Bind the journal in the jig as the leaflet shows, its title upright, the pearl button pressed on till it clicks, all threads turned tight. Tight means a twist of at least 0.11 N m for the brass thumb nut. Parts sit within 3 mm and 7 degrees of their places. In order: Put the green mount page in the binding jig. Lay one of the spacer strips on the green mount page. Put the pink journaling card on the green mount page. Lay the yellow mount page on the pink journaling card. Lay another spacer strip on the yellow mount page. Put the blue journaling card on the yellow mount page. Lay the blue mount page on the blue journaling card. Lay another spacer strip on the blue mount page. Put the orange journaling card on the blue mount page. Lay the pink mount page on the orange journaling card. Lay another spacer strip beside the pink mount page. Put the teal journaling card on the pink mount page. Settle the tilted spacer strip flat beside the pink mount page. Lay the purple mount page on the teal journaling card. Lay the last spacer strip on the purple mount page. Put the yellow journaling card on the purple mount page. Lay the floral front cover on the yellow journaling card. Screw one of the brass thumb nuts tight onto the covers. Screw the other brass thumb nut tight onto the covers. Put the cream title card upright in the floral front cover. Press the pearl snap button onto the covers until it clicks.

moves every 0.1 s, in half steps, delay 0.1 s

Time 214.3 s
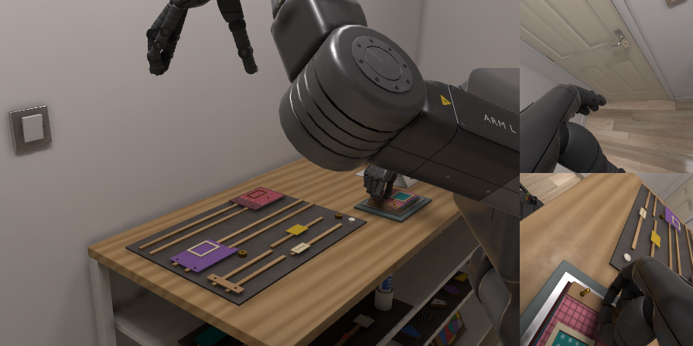C521 R585652602500600500436500423000t518537607i518557608m507543574r490540566l479539559e632596557 L482531424500600500600500492096t515512623i521394624m504394625r487393622l472396602e519528358

R500448497
hold
hold
hold
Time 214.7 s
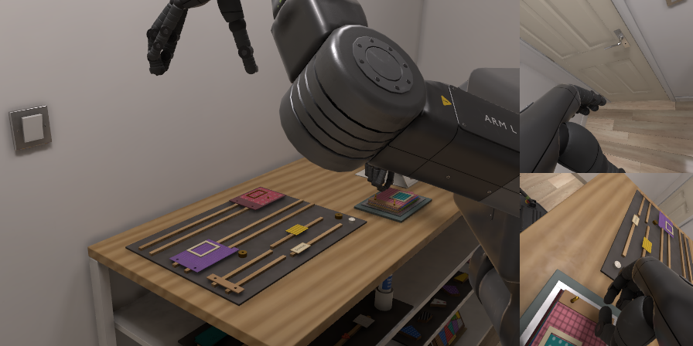C521 R585647602500600500436500423000t518537607i518557608m507543574r490540566l479539559e634594557 L482531424500600500600500492096t515512623i521394624m504394625r487393622l472396602e519528358

hold
hold
Rt500497504i499505506m499501503
Rt500485514i498518516m499505522
Rt500468518i500535517m498527543
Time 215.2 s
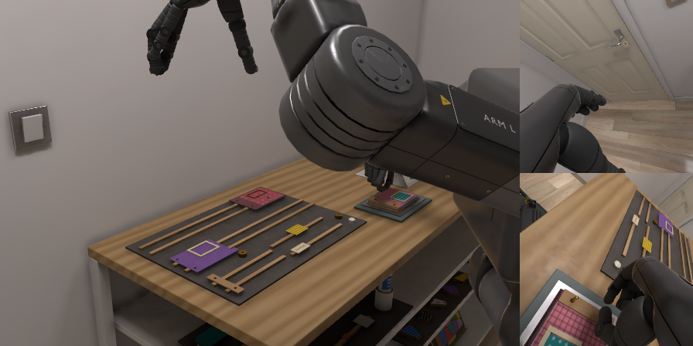C521 R585648602500600500436500423002t518535610i518560612m506543577r490540566l479539559e634594557 L482531424500600500600500492096t515512623i521394624m504394625r487393622l472396602e519528358

Rt497459511i505538509m497547544
Rt499470503m500550526
Rt499485499i505510498m503532507
Rt499493499i503506499m503516500
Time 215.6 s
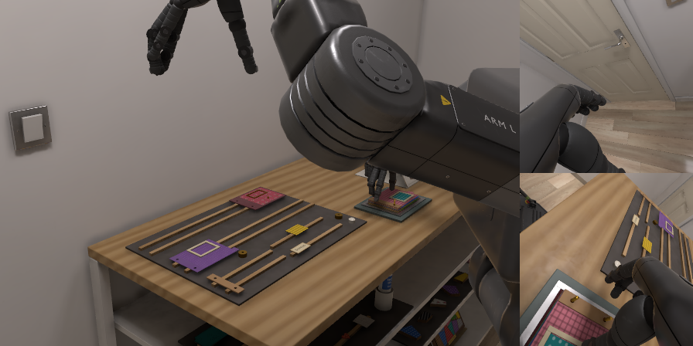C521 R585648602500600500436500423089t516494625i522602626m504593626r490540566l479539559e634594557 L482531424500600500600500492096t515512623i521394624m504394625r487393622l472396602e519528358

Rt499495499m501510500
Rm500507500
Ri500501500
R497496497i500498501
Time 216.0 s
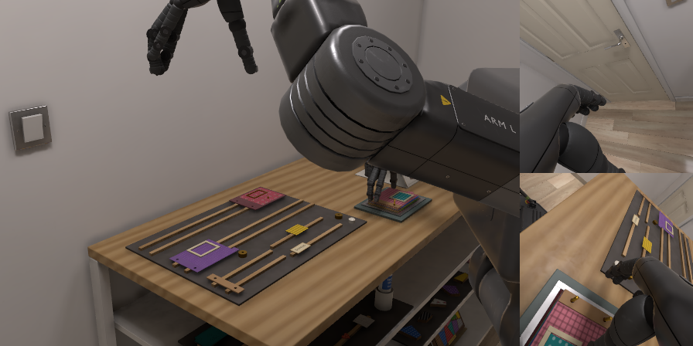C521 R585648602500600500436500423096t515488623i524606624m506606626r490540566l479539559e634594557 L482531424500600500600500492096t515512623i521394624m504394625r487393622l472396602e519528358

R485494490500504500500i500499500
R467492479500512500500i500501500
R439490463500522500500
R419488450500530500500i500501500
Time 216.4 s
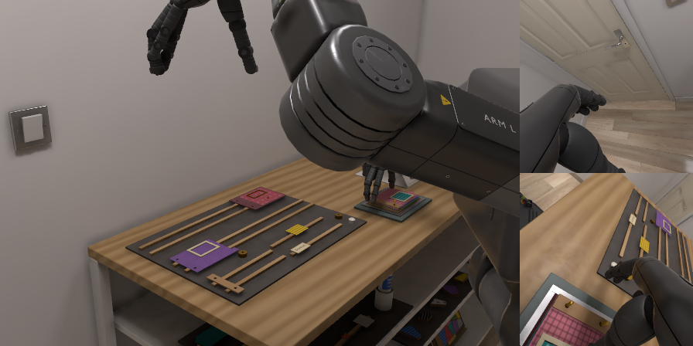C521 R581647599501600500432500427096t515487623i524606624m506607626r490540566l479539559e634597555 L482531424500600500600500492096t515512623i521394624m504394625r487393622l472396602e519528358

R407490442499536502500
R402492438499538502500e499528480
R401496440499538502500e495526485
R400496439500538503500
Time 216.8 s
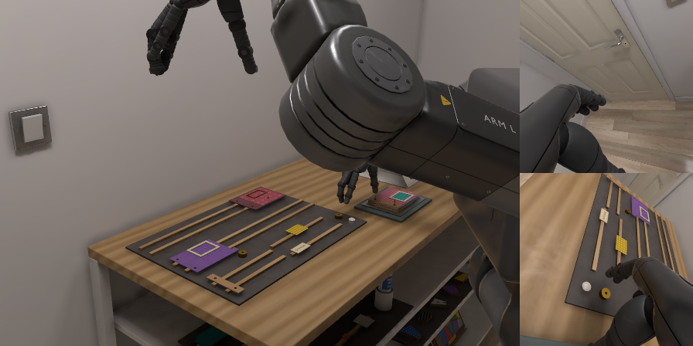C521 R561645587501600499416500446096t515487623i524606624m506607626r490540566l479539559e634603551 L482531424500600500600500492096t515512623i521394624m504394625r487393622l472396602e519528358

R400498439500538503500
R400496439500538503500
R401498440500536503500
R400498439500538503500
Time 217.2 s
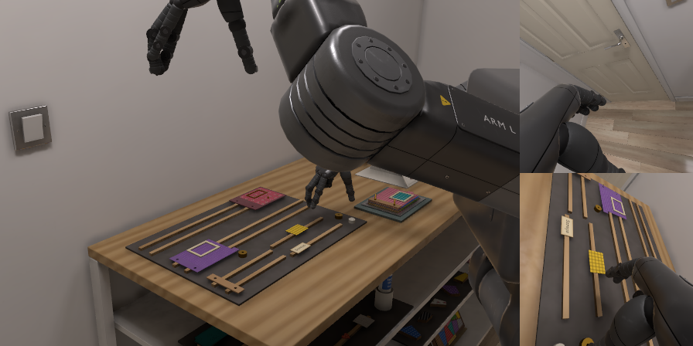C521 R538645573500600499403499474096t515487623i524606624m506607626r490540566l479539559e629608550 L482531424500600500600500492096t515512623i521394624m504394625r487393622l472396602e519528358

R401498440502538501500
R400498439502538501500
R401498440502538501500
R401498440500538503500e417538486
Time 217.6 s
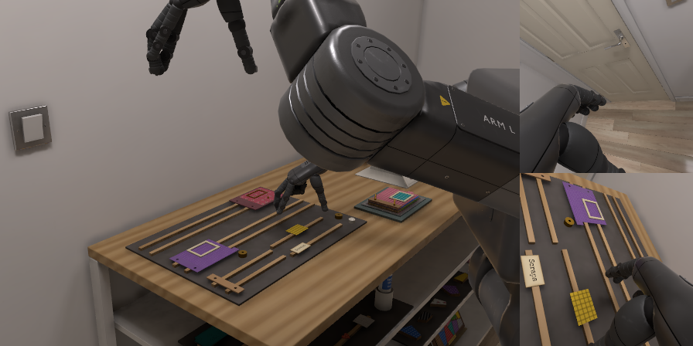C521 R517645561500600499400500501096t515487623i524606624m506607626r490540566l479539559e617612551 L482531424500600500600500492096t515512623i521394624m504394625r487393622l472396602e519528358

R401498440500538503500e406544474
R402498438502536501500e397544463
R404498440502536501500
R402498438502538501500
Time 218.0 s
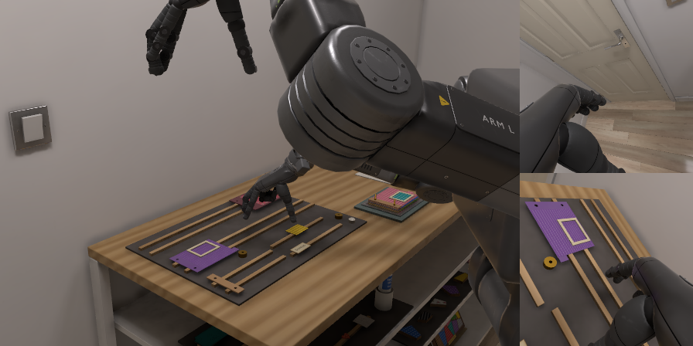C521 R499645550499600500403499524096t515487623i524606624m506607626r490540566l479539559e595621544 L482531424500600500600500492096t515512623i521394624m504394625r487393622l472396602e519528358

R404504440502538501500
R404510440502536501500
R408518441502534501500
R416522445502534501500
